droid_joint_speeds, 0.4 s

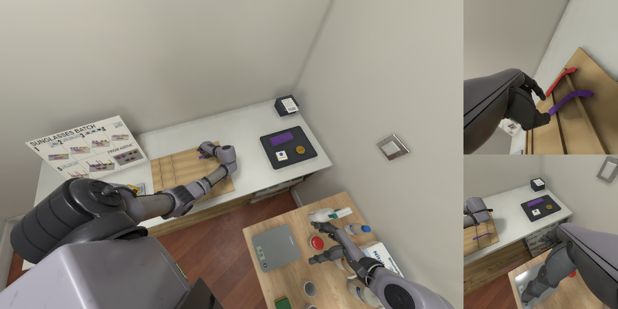R joints 9 31 117 -120 100 -159, 365 -174 1144, -43 37 -82, 90 28 -34, 96, tips 15 -12 123, 26 105 124, 5 106 125, -16 106 122, -40 102 103. L joints 10 3 58 -50 -89 75, 364 444 875, -49 28 -82, -27 -95 -16, 15, tips 15 -26 124, 22 -67 125, 5 -44 74, -11 -40 66, -27 -37 59. Torso joints 716. Base. Head 46 65. Camera 202 43 1727, 29 30 -91, 71 -70 0

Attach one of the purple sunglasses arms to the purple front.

[0.00, 0.00, 0.00, 0.00, 0.00, 0.00, 0.00, 0.000, 0.000, 0.000, 0.000, 0.000, 0.000, 0.000, 0.000, 0.000, 0.000, 0.000, 0.000, 0.000, 0.000, 0.000, -0.01, 0.01, 0.02, 0.01, 0.00, 0.00, 0.85, 0.000, 0.000, 0.000, 0.000, 0.000, 0.000, 0.000, 0.000, 0.000, 0.000, 0.000, 0.000, 0.000, 0.000, 0.000, 0.000, 0.000, 0.000, 0.000, 0.00, 0.00]
